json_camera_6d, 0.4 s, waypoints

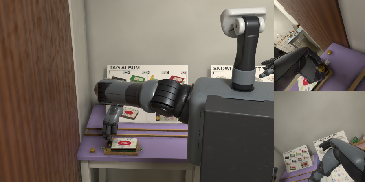R 503 -82 1534, -79 33 51, 39 -38 84, 96, tips 17 -13 122, 29 106 123, 6 107 125, -18 107 121. L -124 202 1783, 0 90 43, 30 -41 86, 30, tips 17 -24 123, 26 -70 125, 6 -70 124, -13 -40 66. Base. Camera 1787, -1 -91 -42
{"right": {"position": [0.503, -0.082, 1.534], "rotation": [-0.472, -0.864, -0.178, 0.386, -0.384, 0.839], "gripper": 0.096, "thumb": [0.017, -0.013, 0.122], "index": [0.029, 0.106, 0.123], "middle": [0.006, 0.107, 0.125], "ring": [-0.018, 0.107, 0.121]}, "left": {"position": [-0.124, 0.202, 1.783], "rotation": [-0.953, -0.132, 0.273, 0.303, -0.407, 0.862], "gripper": 0.030, "thumb": [0.017, -0.024, 0.123], "index": [0.026, -0.070, 0.125], "middle": [0.006, -0.070, 0.124], "ring": [-0.013, -0.040, 0.066]}, "base": [0.000, 0.000, 0.000]}

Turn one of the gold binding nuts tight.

{"right": {"position": [0.503, -0.082, 1.534], "rotation": [-0.471, -0.864, -0.179, 0.385, -0.384, 0.839], "gripper": 0.096, "thumb": [0.017, -0.013, 0.122], "index": [0.029, 0.106, 0.124], "middle": [0.006, 0.107, 0.125], "ring": [-0.018, 0.107, 0.121]}, "left": {"position": [-0.126, 0.205, 1.782], "rotation": [-0.937, 0.139, -0.319, -0.348, -0.409, 0.844], "gripper": 0.030, "thumb": [0.017, -0.024, 0.123], "index": [0.025, -0.070, 0.124], "middle": [0.006, -0.071, 0.124], "ring": [-0.013, -0.041, 0.066]}, "base": [0.000, 0.000, 0.000]}
